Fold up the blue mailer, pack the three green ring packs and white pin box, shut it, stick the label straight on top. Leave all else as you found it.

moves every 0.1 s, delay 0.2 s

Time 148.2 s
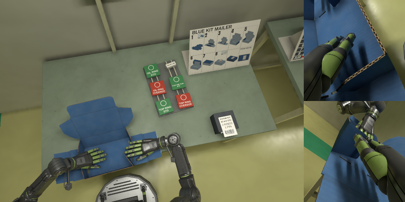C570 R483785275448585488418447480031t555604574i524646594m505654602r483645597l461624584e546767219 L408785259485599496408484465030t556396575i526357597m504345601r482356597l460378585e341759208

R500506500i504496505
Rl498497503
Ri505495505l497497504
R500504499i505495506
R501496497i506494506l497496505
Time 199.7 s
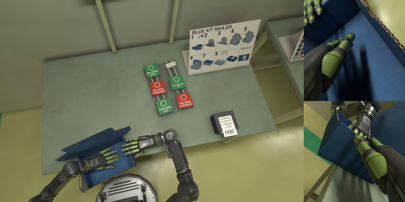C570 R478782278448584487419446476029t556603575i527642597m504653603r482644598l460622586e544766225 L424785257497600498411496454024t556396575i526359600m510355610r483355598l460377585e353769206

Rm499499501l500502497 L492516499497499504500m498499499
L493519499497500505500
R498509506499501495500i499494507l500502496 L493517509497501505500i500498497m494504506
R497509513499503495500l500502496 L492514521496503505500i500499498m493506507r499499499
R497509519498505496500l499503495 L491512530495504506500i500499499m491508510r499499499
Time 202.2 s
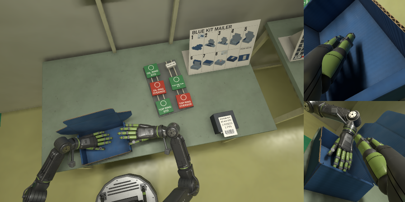C570 R477754291445583499417445500029t556604574i526643598m505653602r482644599l460621587e546761233 L414789284497600500405497470032t556396575i526356596m505343597r481355597l460377585e354761220

R494452496497504501500e509482514 L492515496494495510500i502502503m486526522
R484454500493504499500t501500500 L492516496493495510500m487527523r504503503
R474457505489503498500 L491517495493495510500m488528523r504503504
R467460509487503497500 L490517495493495510500i503503503m488529524r504503504
R464462510486503496500 L490517495493495511500i503502503m489530525
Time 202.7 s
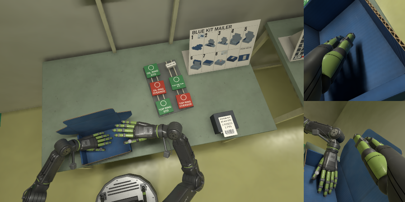C570 R472729289445583495417445510029t556604574i527643597m505653602r482645598l460621588e548750243 L414789282496600500406496467032t556396575i525355596m502342597r481354596l460377585e353762218

R464463511486503496500 L490518494493495511500i504503504m490530525r504505505
R467474520488502497500 L490518493493495511500
R471488533492502498500 L490519493493495512500m491531526r504505505
R477501542496501499500 L490519493492495512500i504504505m493531526
R483511544 L489520493i504505505r503505506
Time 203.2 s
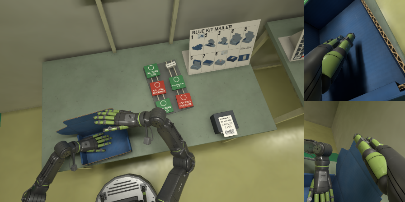C570 R455714298450584478414455526029t556604574i527643597m505653602r482645598l460621588e533737263 L414789281495600500407496463033t556396575i526354595m500342596r483354596l460377585e352762217

R491514527500501500500 Lm494532527
R498511505 L489519494492497512500i505505505m494531527r502506507
R501509492 Li505507507m495531527r502507508
R502509489501500500500
R502512489505500501500 Lm496531527r501508508
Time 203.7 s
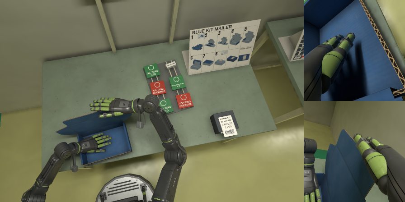C570 R452719308450584478414456527029t556604574i527643597m505653602r482645598l460621588e527737266 L414789280495600500408495460033t556396575i527354594m501341595r483353595l460377585e352763216

R502515490511500503500 Lr501508509
R502516490515500504500 Lm497531527
R502515491516500504500 Lr501509509
R500516494516500504500m499498502 Li503507507m498531527
R499518497516500503500 Li503507508r500509509
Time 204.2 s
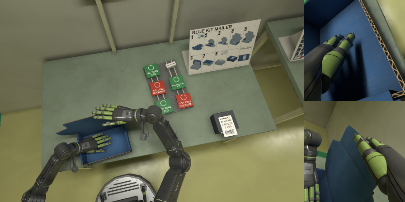C570 R453725303445583495418446517030t556604574i527643597m506656599r482646597l460621588e534746258 L414789280495600500409495460033t556396575i527355594m501342595r483354596l460377585e352763216

R499521498515500503500m497497504 Li503507508m499531527
R500524497515500503500m497497504r501498502 Lr500509510
R499529497512500501500m496496505 Li503508509m500531527
R499533498508500500500m495494508
R499537499504500499500r502498503 Li503509509m501531527r500510510
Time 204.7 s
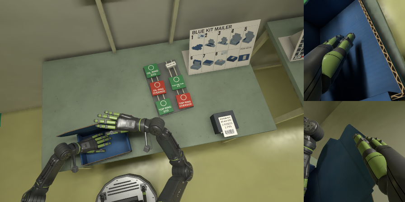C570 R454730300437574521424436497032t556604574i527643597m507659594r481647595l460621587e537756247 L414789280494600500409495459032t556396575i527355595m501342596r483354596l460377585e352763216

R498531499502500500500m494494508r502498503 Li503509509
R498518499m496493508r502498503 Li502509509m501531527
R498508500500501499500m497493508 Lm501532526
Rr501498502
R498502502499500499500m499497503 Li501509509m502532526r499509509
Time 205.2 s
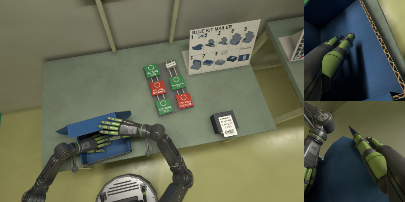C570 R454741299436572526424435493028t556604574i527643597m502652604r483644598l460621587e538762240 L414789280495600500409496459032t556396575i528356596m502343597r484355597l460377585e352763216

Rm500497503r500501499 Lm502531526
R498503502m501498502r499502498 Lr498509509
R493508497500500499500m502499501 Lm502530526
R487514492501500499500m502500501 Li500508509m503531526
R484518491502500500500m502499501 Lr498508508
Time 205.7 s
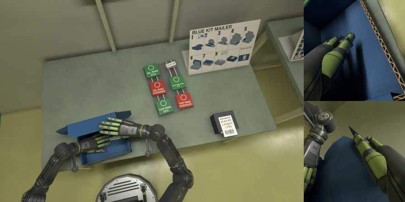C570 R454742298436572526424435493028t556604574i527643597m502651604r483645598l460622587e538763239 L414789281495600500409496459031t556396575i528357597m503343598r483356598l460377585e352763216

R485521494503500500500r500500499l500501498
R489524501504500500500m502498502l500501498 Lm503531526r497508507
R493527508504500500500m502501499 Li500507507m504531526
R493528514504499500500l501500499 Lm504532526r497507507
R492527517504499499500m500503496l502499501 Lr498508508
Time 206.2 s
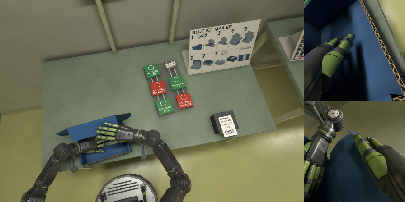C570 R448751297434567533426434488027t556604574i527643597m505649608r483644597l459625583e534769233 L414789280495600501409496459031t556396575i527357597m503344598r483357599l460377585e352763216

R492522520503500499500m500503496l502497503 Li499508508r498507507
R493519521503500499500m499504495l501496503 Lm505532526
R495513516m500504496l500498500 Li499507507r498506506
Rm500503496l499500497
Rm500502497l499500497
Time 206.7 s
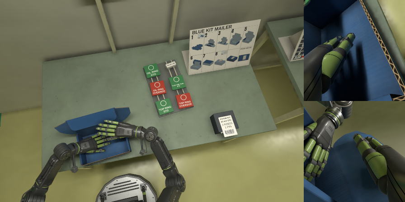C570 R446760305433564537427434482028t556604574i527643597m504652604r482645597l461624585e528771234 L414789280496600501409496459031t556396575i527357597m503344598r483356599l460377585e352763216

Rl498499499
Lm505532526r497505506
Rl498498502 Lm506532526r497505505
R506500498496500500500l498498503 Li498507507
R521498487488499498500l498497504 Lr497505505
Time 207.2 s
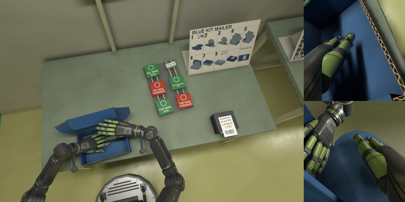C570 R445761305433565537426435482029t556604574i527643597m505654601r482645597l461625580e528771234 L414789280496600501409496459031t556396575i527357597m503344598r482356599l460377585e352763216

R534496479482499497500
R538496476480499496500l499497504
R537495476479498497500l499497504 Lr497505505
R534493477476498498500l499498504 Lm506532526r497504504
R529490481472499499500l501498503 Li498506507
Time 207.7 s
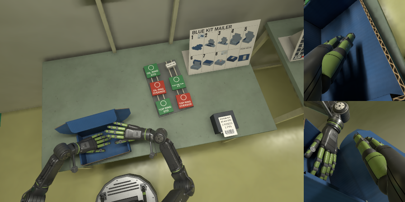C570 R462759294437576516423436499029t556604574i527643597m504654601r482645597l459622584e543766229 L414789280496600501409496459031t556396575i527357597m503344598r482356598l460377585e352763216

R521489487470499500500l501500501
R515488491468500502500l501501499 Lm507532526
R510488494468501503500 Li497506506
R508489495469501503500l500501499 Li497505505r497504504
R508489495469501503500e508490502 Lr497504503
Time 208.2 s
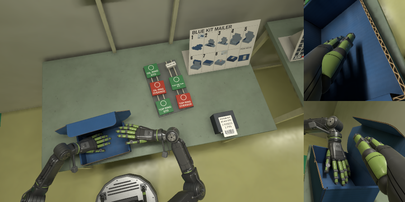C570 R474753285435572474424443532029t556604574i527643597m504654601r482645597l460622585e551758228 L414789280496600501409496459031t556396575i527357597m504343598r482356598l460377585e352763216

R508489495469501504500e509490500 Li497506506
R508489496469501504500
R508490495469501503500 Lm507532526
R507489494469501503500 Lr498503504
R507490494469502504500
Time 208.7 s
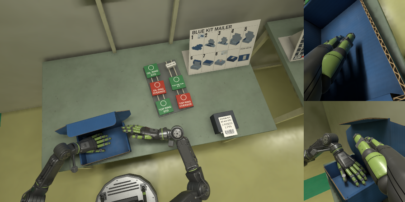C570 R479746280431542441428467561029t556604574i527643597m504654601r482645597l460623585e556754228 L414789280496600501409496459031t556396575i527357597m504343598r482356598l460377585e352763215

R508490494469502504500
R506492495475501503500
R502496498487500501500 Li496506507
Lr499503503
hold
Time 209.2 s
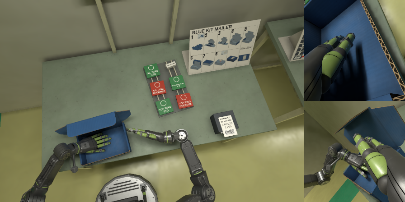C570 R483740276428508431431494572029t556604574i527643597m504654601r482645597l460623585e559752223 L414789280495600501409496459031t556396575i527356597m504343598r482356598l460377585e352763215

Li496506506
R504503507500501500500 Li496507506
R516507520500503500500 Li496506506
R523510531500503500500 Lm507532526
R523511537500503500500 Li496507507
R515510539 Li496506507
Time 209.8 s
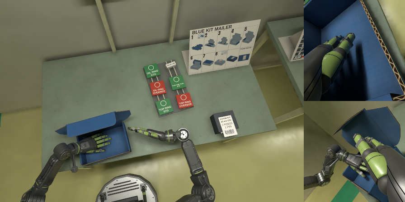C570 R488742282426508433432494574029t556604574i527643597m504654601r482645597l460623585e558752226 L414789280496600500409496459031t556396575i527357596m504343598r482356598l460377585e352763215

R503507542 Lr500503503
R491504543500499499500
R483503541500498499500 Li496506506r500502503
R475502529500497499500 Lr499503503
R464501508500496499500e483500515 Lr499503503
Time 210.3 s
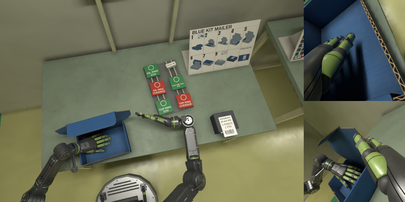C570 R491746304426507434433494574029t556604574i527643597m504654601r482645597l460623585e544751246 L414789280496600500409496459031t556396575i527356597m505343598r482356598l460377585e352763215

R466500490e497506497
R484498478500499500500
R500497473501502500500 L492521494
R504498471500504500500 Li495507506
R499498471500506500500
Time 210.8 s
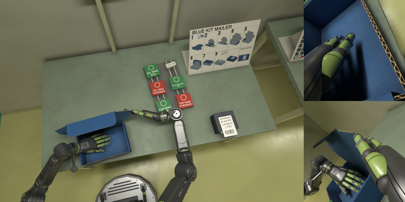C570 R479746302429508430430494571030t556604574i527644597m504654601r482645597l460623585e544754244 L414789281496600500409496459031t556396575i527356597m505343598r482355597l460377585e352762215

R493498472500506500500
R488497474500506501500 Li495507507
R483498477500505501500i501498502 Li496507507m506532526
R478499480500505500500r500501500e509502481
R474499483500505500500i501498503m500499501r500498503 Lr499502503
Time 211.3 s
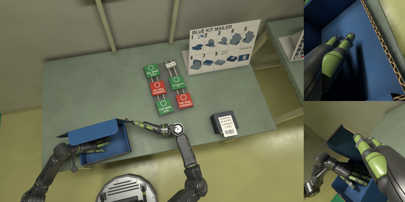C570 R477745287421508439438494579030t556604574i526645595m504654601r482646595l460623585e554756227 L414789281496600501409496459031t556396575i526357597m505343598r482356598l460377585e352763215

R471500486500504500500r500498503
R469500491500503500500i501497504m500496505r500498503 Li497507508
R467501497500502500500i500499501m501496506 Lm505532526r499502502
R468502503500501500500m501494508r500499500 Li497507508
R470502510m501491511r500501498 Li497506507
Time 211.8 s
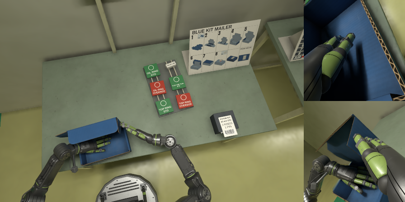C570 R464745281414508449449494586032t556604574i527643598m504661592r482645597l460623585e554758222 L413789280496600501409496458031t556396575i526357597m505344598r482355598l460377585e351763215

R474502518500499500500m500492509 Li498506506
R479503523500500500500m500495506r500502497
R483503526499502499500m499497503 Li498506506
R487502522499503499500m499501499r500501498 L493521495
R492501513m499504496r498505494
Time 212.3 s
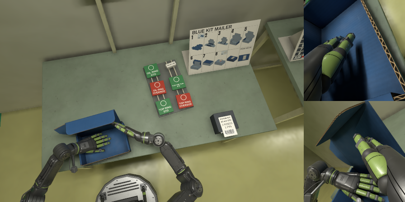C570 R451746288413508450450494586027t556604574i527644597m505649607r483641602l460623585e545762232 L413789280496600501409496458031t556396575i526357597m505343598r482355598l460377585e351763215

R496501506m500505495r498507492 Li499505506
Rr497508490
Rr497508490
Rr497508489
R503501499500499500500r497508488
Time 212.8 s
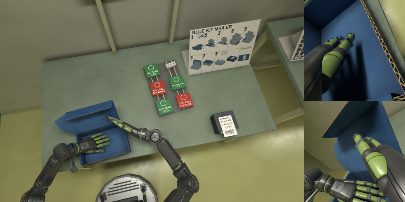C570 R448746292412508453452494588029t556604574i527644597m504653603r484639604l460623585e544762233 L413789280496600501409496458031t556396575i526356597m505343598r482355598l460377585e351763215

R511499488500496500500r496508487e512495491
R518497479500494500500r496508487
R521496476500493500500r496505490 Li499505506m504532526r500502502
R523496477500491500500m500501498r498503494
R526496481500489500500r501499503 Li499507507
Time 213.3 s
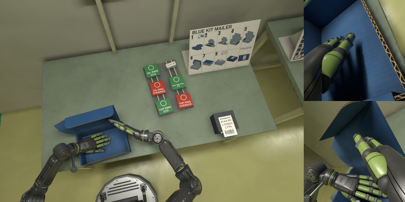C570 R454745285415508447447494584029t556604574i527644597m505653602r481647593l460623585e550760228 L413789280496600500409496459031t556396575i526356597m505343598r482355598l460377585e351763215

R528496486499487500500m500500499r502498506 Li499505505
R530497489499485500500m500499501 Li499508507
R526500494507487498500r501497504 L494520495492500512500i499505505
R516507501522491495500r501498503 L495518496493500510500r499501502
R507513505534495494500 L495516497493500509500
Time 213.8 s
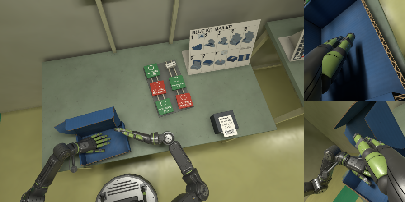C570 R469743276429509431430493571029t556604574i527644597m505653601r482647595l460623585e554756227 L413789280496600501409497458031t556396575i526357597m505344598r483355598l460377585e351763215

R504515505538496494500 L496513497494500508500i499504504m503531525r499501501
R504515504539497494500e502498501 L496511497495499507500m502531525r499500500
R504516504539497494500r500500499e504498497 L496509497496499506500r499500500
R504516503539497494500 L496506498496500506500
R504516502538497494500r500500499 L495504497r500498497
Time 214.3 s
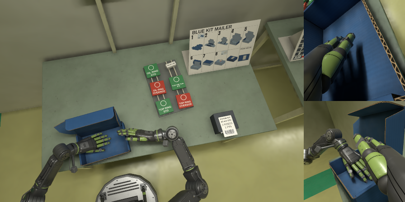C570 R473751278436552443423464553029t556604574i527644597m505653602r482645598l460623585e553756229 L414789281499600502409500458028t556396575i527359599m506346601r482357600l460377585e351763214

R504517501538497494500 L495502497i500498498m500527520r501498497
R504518501539497494500r500500501 L496501497i501496496m500525518
R501514501531497493500 L492493494m499524517
R497506502516496493500 L484478487496500504500m499524516r500498497
R494500502504496493500 L476465481498500501500m499518511e484490496
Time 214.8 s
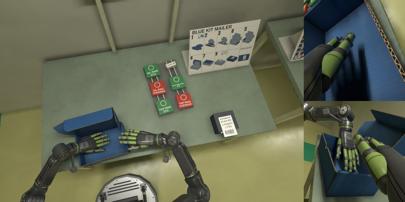C570 R477763281447584496416447511029t556604574i527644597m505653602r482646597l460623585e555758221 L414786281498600501409498458025t556396575i526358598m506354610r482357600l460377585e351762215

R494498502500497493500r500500499 L472460479500499496500m499499500
R494498501500497493500 L469465477503496491500m499480487
R494498500500496494500r500500499 L465476477507493485500m499478484
R494498500499496493500 L462485476509492482500m499484487
R493498501500497493500 L461488477510491481500m500491491
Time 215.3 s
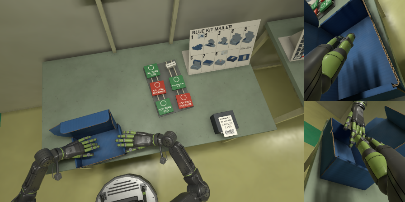C570 R474764283458591500409458501029t556604574i527644597m505653602r482645597l460623585e554755228 L400769271507600504411508454022t556396575i527357597m505361615r483358601l460377585e338759202

R489499501500497492500 L467488481505490480500m500494494
R481501500500496490500 L480486487492491478500
R475503501501496489500 L489484493481493477500
R473504501501496488500 L492484495477493477500
R473503500501497488500 L493484494477493476500
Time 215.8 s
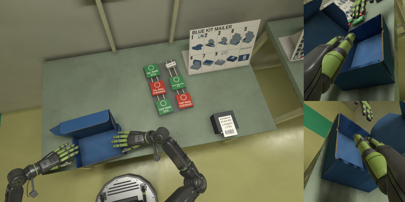C570 R468765283474596498404474494029t556604574i527644597m505653602r482645597l460623585e548753240 L386762262542590509430539439029t556396575i527357597m504346602r483358601l460377585e332760180

R473503500502497489500 L493485493478493476500
R474505499502497489500 L494485492478493477500
R476509499501497490500 L494485492478493477500
R479514499501497493500 L495486492478493476500
R484518499501498495500 L496487492478493476500
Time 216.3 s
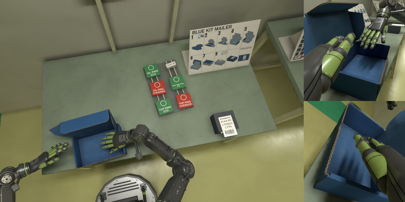C570 R454768284496600499401496488029t556604574i527644597m505653602r482645597l460623585e534753253 L384753258577561484457533416029t555396575i527357597m504346602r483358601l460377585e333760176

R488521499501500497500 L496486491478494476500
R490523499501500498500 L496486490477494476500
R495521499501500498500 L497489492482495481500
R502517500501500497500 L499494496491497490500
R507515500501500496500
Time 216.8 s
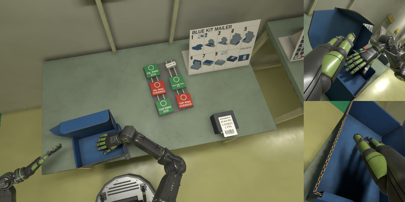C570 R447779284505600500401504486029t556604574i527644597m505653602r482645597l460623585e527756254 L381744253597513480478508403029t555396575i527357597m504346602r483358601l460377585e336762167

R509515501501500496500
R509514501501500496500
R509515500501500495500m499499502
R508516500500500494500m499498503r500499502
Rm499495507r500499502 L501500500
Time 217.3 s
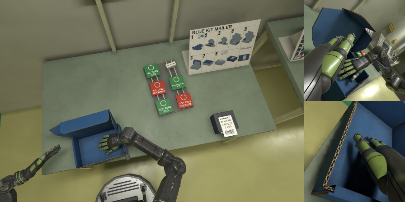C570 R450786285509600502401510486033t556604574i527645595m505659595r482646595l460623585e529757252 L381743253598507481481505402029t555396575i527357597m504346602r483358601l460377585e336762166

Ri500495505
Ri499494507m499492511r500496505
R504510499i500495506m499490513r500494507
Rm498489514
Rm499488515r501494507
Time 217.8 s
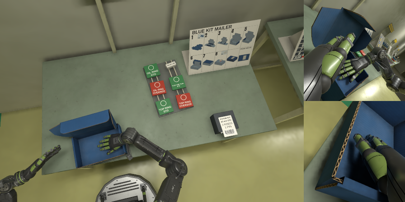C570 R451787285508600502401508486035t556604574i527647592m505661591r482649593l460623585e530757251 L381743252598507481480505402029t555396575i527357597m504346602r483358601l460377585e336763166

Ri500495507m499488515r501494507 L500499500
Ri500494507m499487516r501494508
Ri500492509m499486517
Ri500492509m499485517r501492509
Ri500492509m499483519r501494507
Ri500492509m498482519 L499500502
Ri500492509r501494506 L483505505500498500500
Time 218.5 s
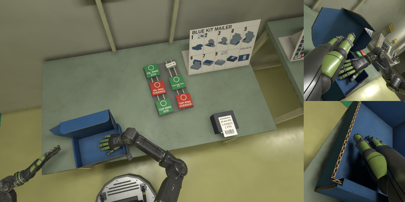C570 R450787285506600502401507486033t556604574i527645595m505659595r482646596l460623585e530757251 L381743252598507481481506402029t555396575i527357597m504346602r483358601l460377585e336762166

Rm499481519 L465512509500497500500
Rm499480520r501494506 L462514521
Rm499480520r501494506 L469513534
Ri500493507m499479520 L479512543500501501500
Rm499479520 L489511546500502501500
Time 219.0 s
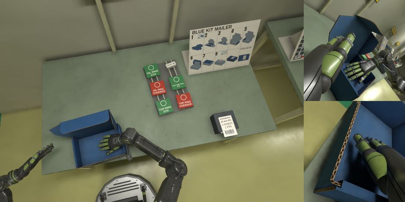C570 R450786285506600502401506486031t556604574i527643597m504657597r482644598l460623585e530757251 L367748258598507484483506402029t555396575i527357597m504346602r483358601l460377585e334762174

Rm499478521r502495506 L512507537500503501500
Rm499477521 L534502523499504501500
Rm499476522r501495505 L534497502
Ri500494506m499475522 L521494484500500500500
Rr501496504 L514493475500497500500
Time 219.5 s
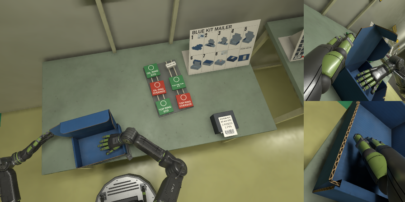C570 R449786285505600502401506486030t556604574i527643598m505656598r482644599l460623585e530757251 L372752276597508478477505403029t555396575i527357597m504346602r483358601l460377585e338763191

Rm499474523 L515493474500495500500
Ri500495505 L520493478500494500500
Rm498473523 L524494482500494500500
Rm498472523r501497503 L527495487501495500500
Ri499496503m498472523r501498502 L529496492501495500500i502502502
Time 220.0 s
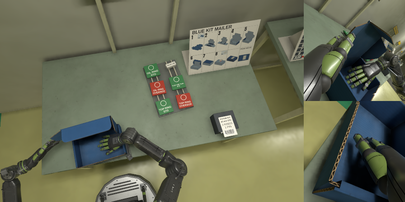C570 R450786285505600502401506486029t556604574i527642599m505655599r483643599l460623585e530757251 L381749264599508486485505401030t555396575i525355595m504346602r482358601l460377585e338766173

Ri500497503 L530497498500495500500i502502503
Ri500497503m498472523r501499501 L531498502500496500500i502502503m500499499e505503494
Ri500496504 L530500507500496500500m500500499r500497496e505504501
Ri500497503r501500501 L529502512500496500500i501501501r500497496e506506506
L525503517500497499500i500500499e506507514
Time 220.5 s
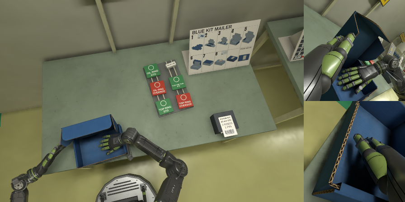C570 R450786285505600502401505486029t556604574i527641599m504655600r482643600l460623585e530757251 L395747262600508497497505400031t555396575i527357597m504343598r483358601l460377585e342768167

Rm499472523r501500500 L521504522500498500500i499499499m499503503r500497497e506506520
Ri500498502r500501499 L515506527499499500500m500503503
Rr500502498 L510506529m499500500r499497496
Ri500499502r500500499 L504507530499499500500m499499497r499498497
Rr500501498 L500507529500497500500i500500499m500497496r499497496
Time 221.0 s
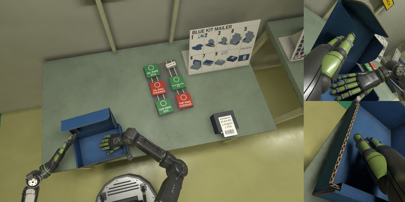C570 R450786285505600502401505486029t556604574i526641599m504655600r483644599l460623585e530757251 L405749270600508503503506400028t556396575i527356597m505349605r483355598l460377585e344770174

Ri501500501r500500499 L499506521m500497496r497499498
Li500500499r496497496
Ri502498502
Ri501496504r501502497 Lr494493492
Ri502500499m505472523 L499502503r493492491l498498497
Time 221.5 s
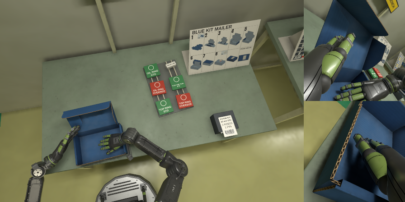C570 R450786285505600503401505487030t556604574i526643598m500655600r482643600l460623585e530757251 L406751281600507506505506400028t555396575i527357596m504350606r486361603l461379587e347772183

R505513501498499490500i502499500r501502496 L498499494499502500500i500500501r493491490
R504511504498498491500i502501499m506471523r501502496 L497496482499504500500r492491489l498498498
R503510506498498492500m506471523r500502496 L497494475499505500500r492492490l500499500
R503508507499499493500i500501499m505471523r499502495 L497493473499505500500
R503508507499500493500i499500500m503472522r499504494 L496492473499506500500l501501501
